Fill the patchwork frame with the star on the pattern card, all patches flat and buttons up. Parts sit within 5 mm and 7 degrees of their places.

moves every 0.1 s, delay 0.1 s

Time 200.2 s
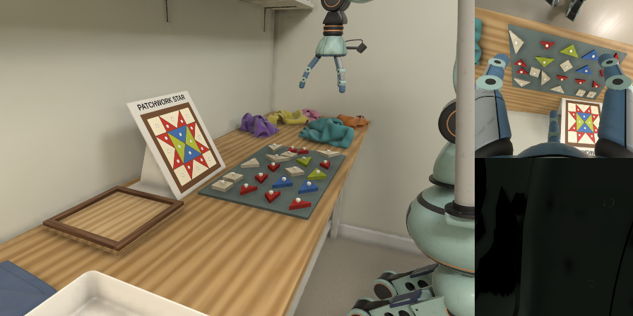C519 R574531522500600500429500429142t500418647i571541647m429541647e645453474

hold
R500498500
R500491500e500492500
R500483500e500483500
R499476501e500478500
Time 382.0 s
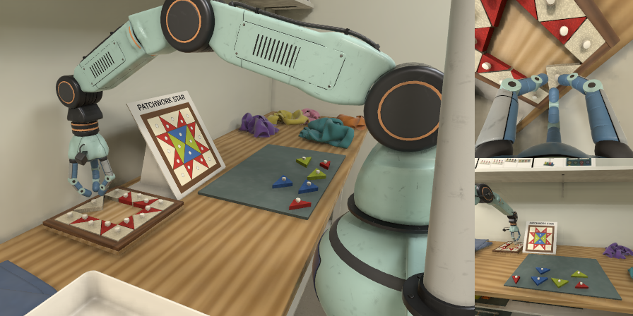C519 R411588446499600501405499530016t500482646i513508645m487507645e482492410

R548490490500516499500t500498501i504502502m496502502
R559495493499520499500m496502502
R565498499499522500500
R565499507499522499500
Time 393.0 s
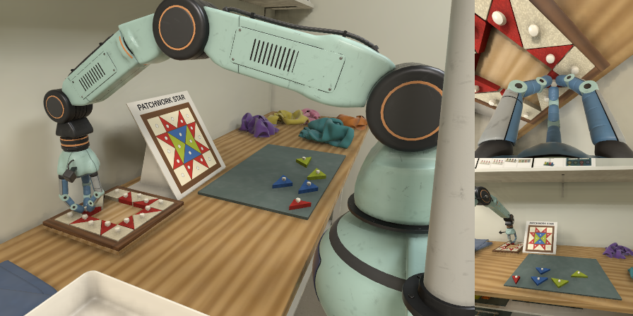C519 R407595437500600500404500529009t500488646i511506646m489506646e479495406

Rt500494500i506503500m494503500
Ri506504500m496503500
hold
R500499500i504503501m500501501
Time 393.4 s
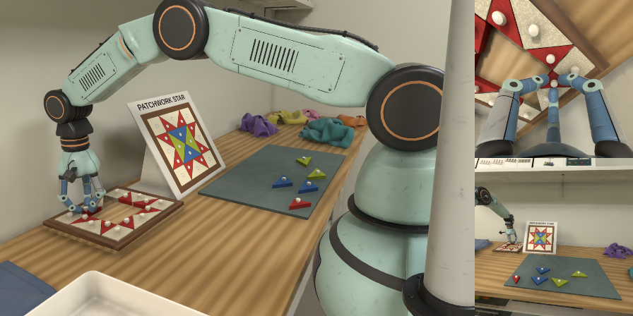C519 R407595437500600500404500529020t500482646i515508646m484509646e479495406

R500491500i501501501
R501483501500499500500i499500500
R506480501500498500500i498499500
R514480502500496500500
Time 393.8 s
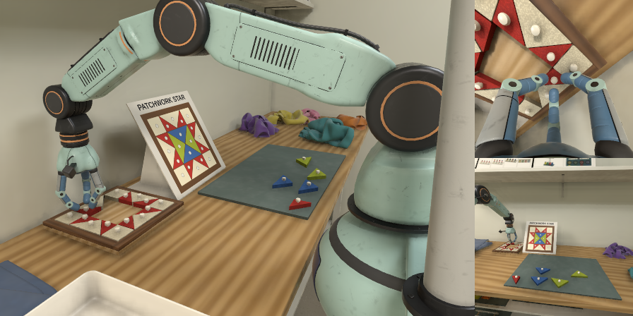C519 R408592437500600500404500529024t500481646i518511647m483510647e480492406

R527484503500493500500
R540487505500489500500
R553493507499486499500
R560497508499484499500
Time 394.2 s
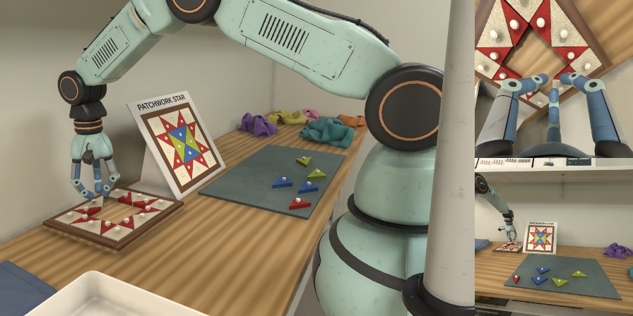C519 R418585439499600501402499519022t500481646i517510647m484510647e487478406

R563499508500484499500
R564500507500483499500
R562500507500483499500
R561500507500483499500
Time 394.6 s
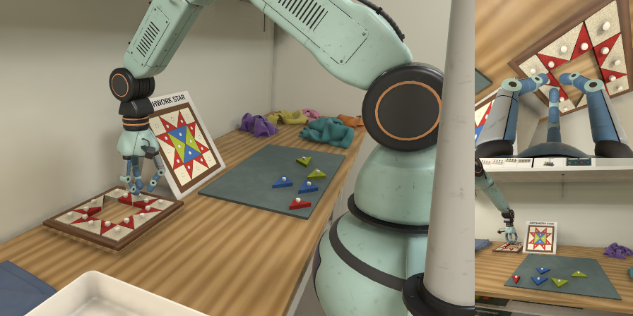C519 R445584441499600500400499494022t500481646i517510647m484510647e500462408

R563500508499483499500
R562500508499484499500
R563500508500484499500
R562500507500483499500
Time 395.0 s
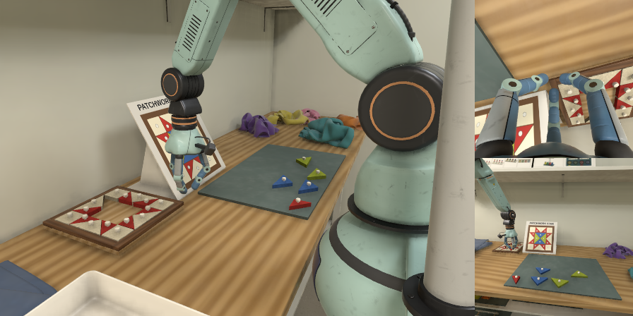C519 R473584444499600500405499470022t500481646i517510647m484510647e512452410

R562500507500483499500
R561500508500483499500
R562500508500483499500
R562500508500483499500
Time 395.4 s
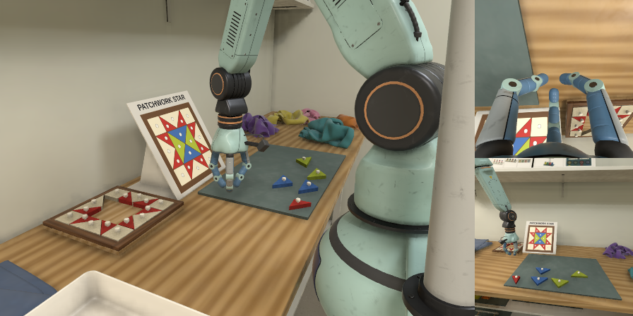C519 R500584447499600500415499447022t500481646i517510647m484510647e525445413

R563500508500483499500
R561500508500484499500
R554502507501486499500
R546504506501488499500
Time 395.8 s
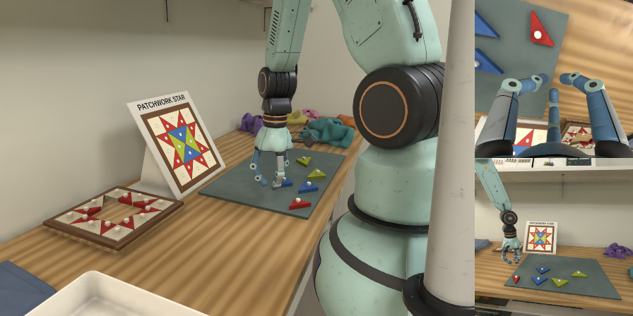C519 R527584449499600500431499427022t500481646i517510647m484510647e537442416

R532508505500491499500
R520512503500494499500
R509510502
hold
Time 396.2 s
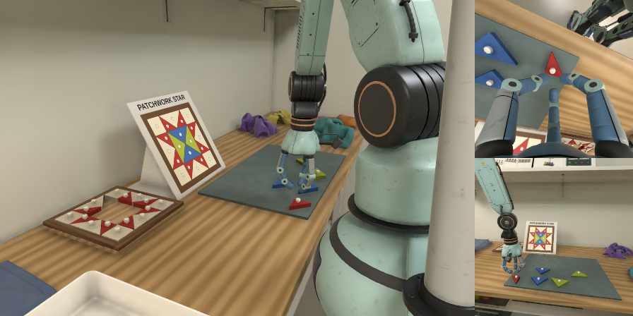C519 R542587451499600500442500418022t500481646i517510647m484510647e544443421

R500501500500500499500
R500500500
hold
R500501500
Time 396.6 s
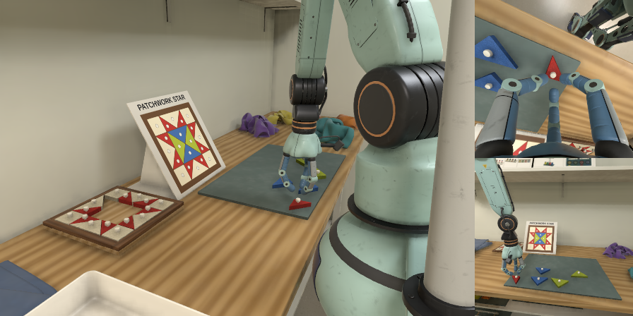C519 R542588451500600500443500418022t500481646i517510647m484510647e544444422

R499506500
R499512501
R499515501
R499515501
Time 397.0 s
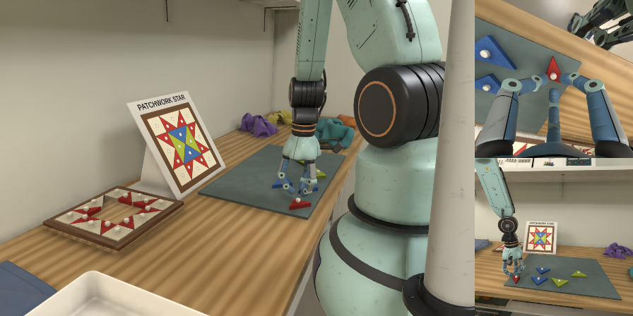C519 R542591451500600500443500418022t500481646i517510647m484510647e543445425

R500510500
R500505500
hold
hold
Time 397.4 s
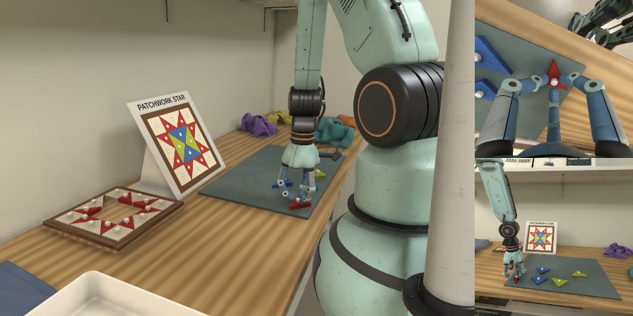C519 R542596452500600500443500418022t500481646i517510647m484510647e541449429

hold
Rt500504500i496497500m505497499
hold
Rt500504500i496497500m505497500
Rt500504500i495497500m504498500
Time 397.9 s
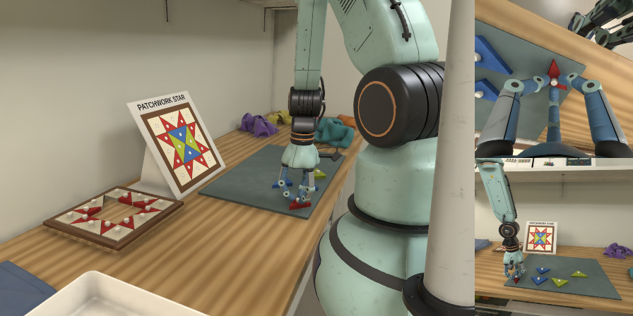C519 R542596451500600500443500418015t500484646i514508647m488507646e541449429

Rt500504500m504498500
Rt500504500i495498500m504497500
Rt500504501i499500500m500499500
Rt500502498i495497497m504498497
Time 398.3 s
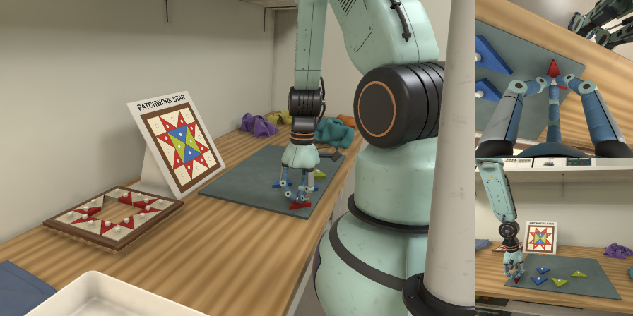C519 R542596451500600500443500418008t500488647i511506648m490506647e541449429

Rt500505497i492495495m508496495
hold
R500496500i493496496
R500487500t500504498m506496497
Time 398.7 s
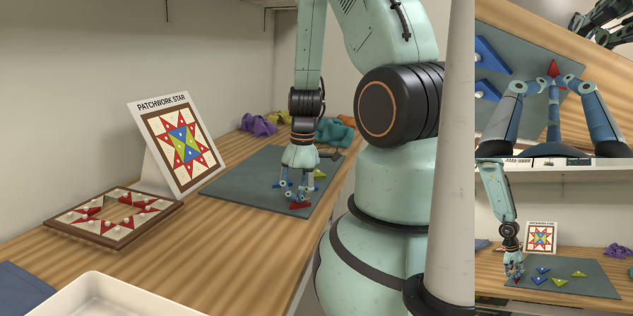C519 R542595451500600500443500418006t500488646i510505647m491505646e541449429

R497482499
R491481498500501500500
R479482496500505500500
R465485493500511500500
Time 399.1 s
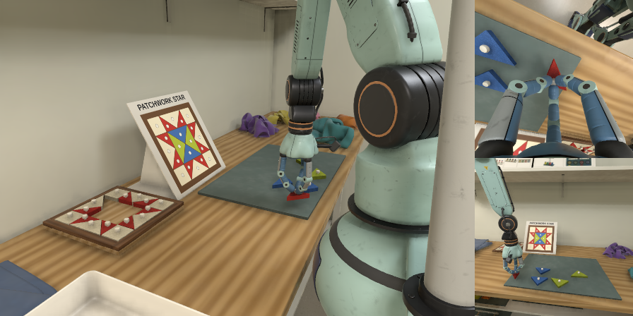C519 R539588451500600500441500419006t500488646i510505646m491505646e542444422

R452490490500517500500
R442495489500522500500
R438499490500524501500
R435500490500525501500
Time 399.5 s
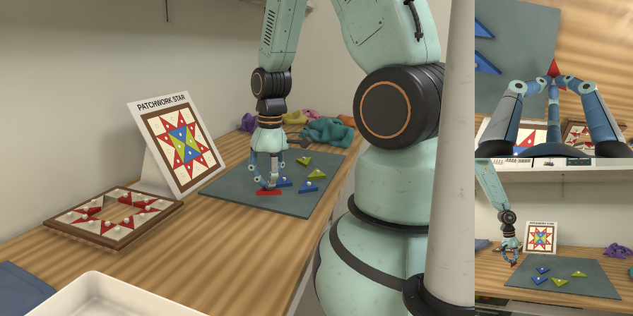C519 R517584447501600501422501438006t500488646i510505646m491505646e534442414

R435500491500524501500m507498497
R433500491500524501500
R434501493499524501500
R433501494499525501500
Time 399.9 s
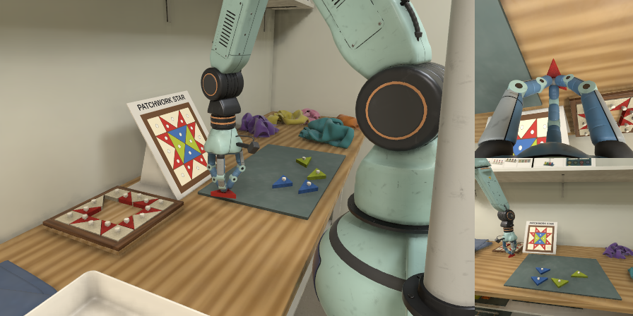C519 R489584444501600501405501469006t500488646i510505646m491505646e521446411

R434501497500525501500
R433500499500525501500
R434500501500524502500
R435501503500524502500
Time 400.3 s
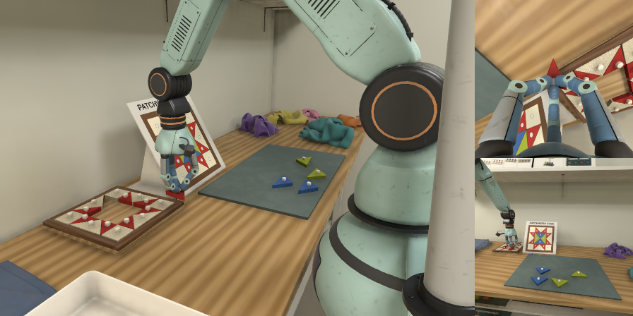C519 R460584443501600500400501505006t500488646i510505646m491505646e508455409

R434501507500525501500
R435501511500524501500
R440502514501522501500
R448503515501520501500
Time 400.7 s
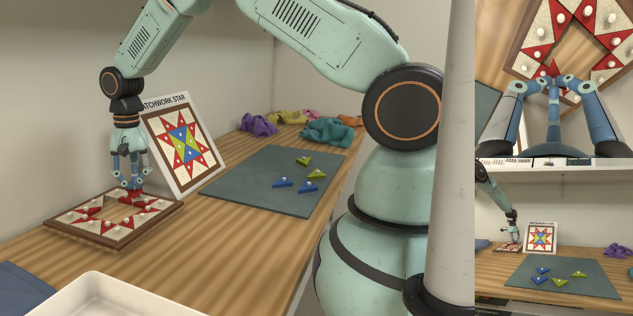C519 R432584447501600500409501540006t500488646i510505646m491505646e495469411

R462506514500515501500
R475511511500510502500
R486511507500506502500
R495506503
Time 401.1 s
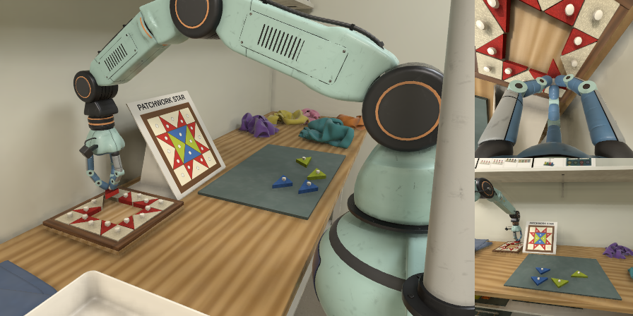C519 R418587452501600500418501558006t500488646i510505646m491505646e486486413

Ri494497497m506496497
hold
hold
R499504501501499500500
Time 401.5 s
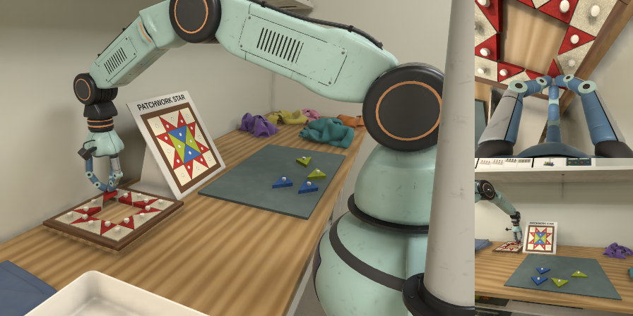C519 R417588453500600500419500559006t500488646i510505646m491505647e486488414

R498507501
R498510501500499500500
R500510501
R500509501
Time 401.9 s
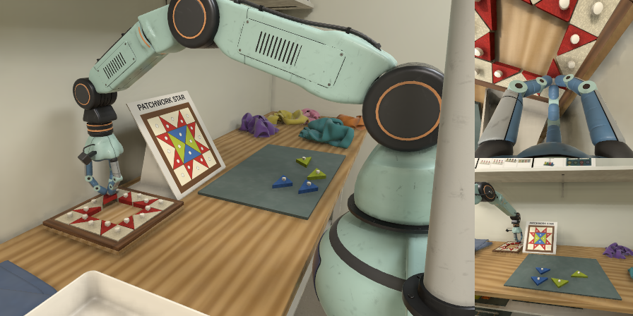C519 R417591453500600500418500558006t500488646i510505646m491505647e485490414

R499507501
R498506501
R498504502
R499503502
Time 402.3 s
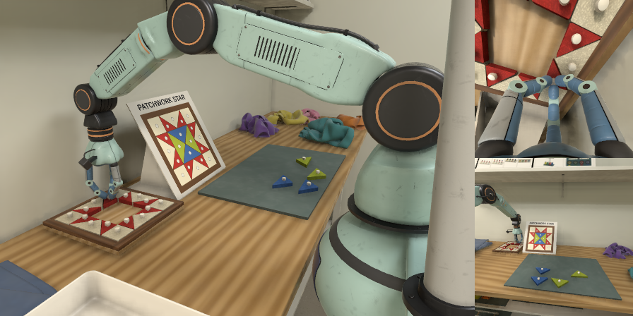C519 R416594454500600500418500558006t500488646i510505646m491505647e484493415

R500502501
hold
R500502500
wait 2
Rt500504498i495498498m505498497
Rt500501499i498499499m502499499
Rt500499500i501501500m499501500
Rt500497500i503502500m497502500
Rt500495500i504503500m495503500
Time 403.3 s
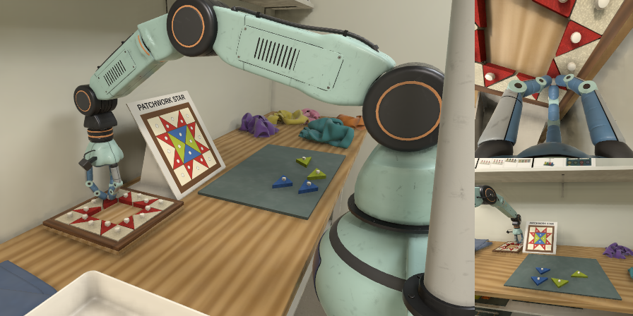C519 R416595454500600500418499558008t500487646i511506647m490505647e484494415

Rt500493500i506504500m493504500
Rt500496500
Ri503502500m497502500
R500498500
